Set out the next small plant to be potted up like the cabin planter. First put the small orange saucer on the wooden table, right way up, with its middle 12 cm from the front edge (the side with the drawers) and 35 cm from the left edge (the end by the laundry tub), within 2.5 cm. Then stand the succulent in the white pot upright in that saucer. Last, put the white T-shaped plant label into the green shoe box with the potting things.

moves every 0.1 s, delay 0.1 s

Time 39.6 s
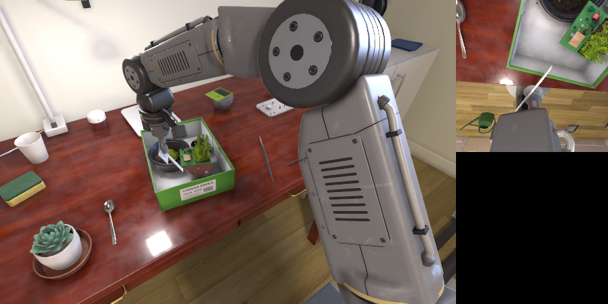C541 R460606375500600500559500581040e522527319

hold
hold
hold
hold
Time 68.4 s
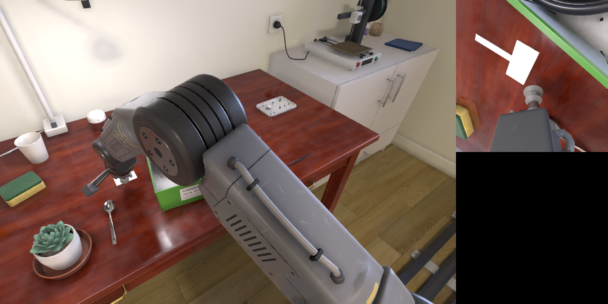C541 R425641384477591535589534471040e488547315

R498501504497496497500
R496502509495491494500
R496502511494489493500e506518521
R496501510494489494500
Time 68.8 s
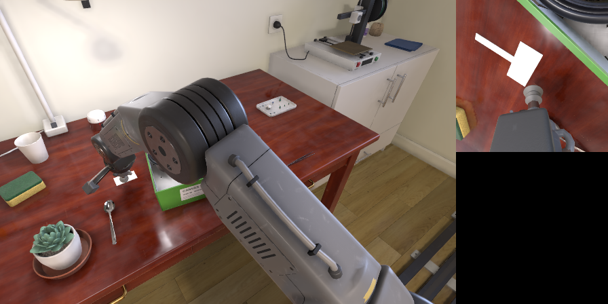C541 R424641386479593529593528477040e489552321

R496502510494489494500
R495503510494489493500
R496504509494489493500
R496506508494489493500
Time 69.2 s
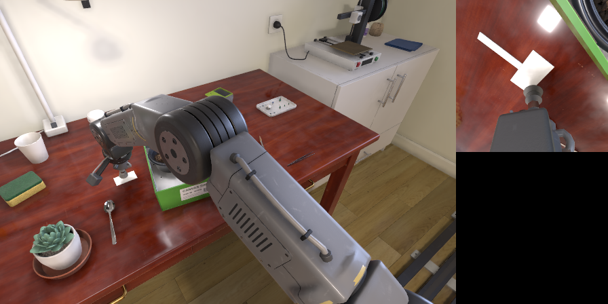C541 R422642391485597517598516491040e489563327

R497508506494489494500
R498510504494490494500
R499510502497494496500
R499509500499498499460
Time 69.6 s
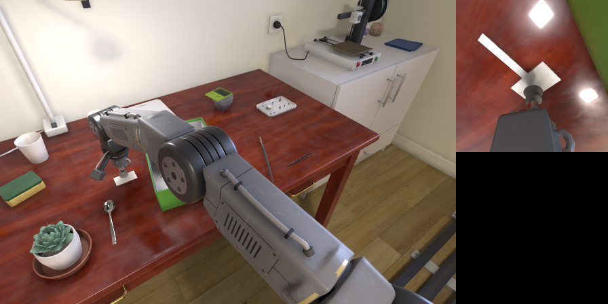C541 R421646393493600507600507506040e486579330

R500506500
R500506501
R500505500
hold
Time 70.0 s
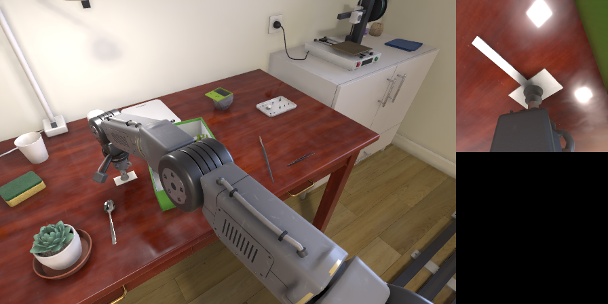C541 R421649393493600507600507506000e486581331

R500502500
R500501500
R500497500
R501492499
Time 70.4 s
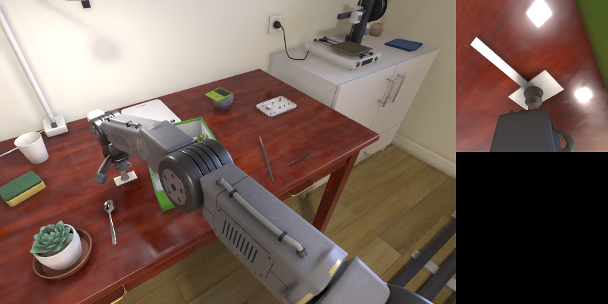C541 R421649393493600506600507506000e486580330

R501483499
R501476498
R504470494499500499500
R506464491498500498500
